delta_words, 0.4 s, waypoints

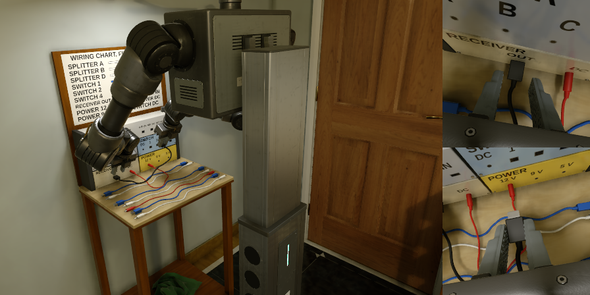R -280 490 1398, -41 82 40, 70 0 72, 20. L -471 584 1321, -41 82 40, 70 0 71, 32. Base. Camera 656, -1 35 94, 100 3 0

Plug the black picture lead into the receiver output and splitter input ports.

R left 87 down 12 near 35 tipaway 0 close 20 L right 38 up 83 near 59 ccw 3 B500500500
